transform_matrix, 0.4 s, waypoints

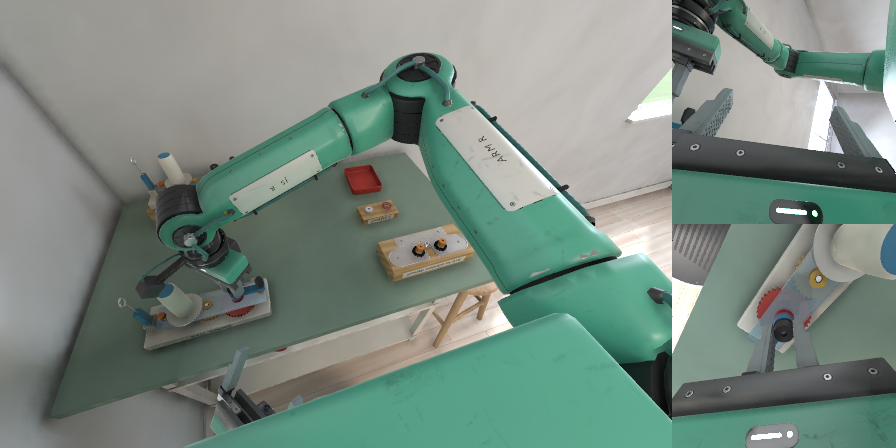R 423 106 79, 0 0 -100, 67 74 0, 21. L 239 55 97, 48 -52 70, -80 -59 11, 110. Base. Head -17 48. Camera 128 -23 547, 64 -19 -74, -29 -96 0
right matrix: -0.740 0.672 0.000 0.423 0.672 0.740 -0.001 0.106 -0.001 0.000 -1.000 0.079; gripper: 0.021
left matrix: -0.361 -0.799 0.481 0.239 0.614 -0.592 -0.522 0.055 0.702 0.107 0.704 0.097; gripper: 0.110
base: 0.000 0.000 0.000
head: -0.296 0.838

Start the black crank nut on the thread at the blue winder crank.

right matrix: -0.711 0.703 0.001 0.423 0.703 0.711 0.005 0.106 0.003 0.004 -1.000 0.079; gripper: 0.001
left matrix: -0.361 -0.799 0.481 0.239 0.614 -0.592 -0.523 0.055 0.702 0.107 0.704 0.097
head: -0.293 0.839
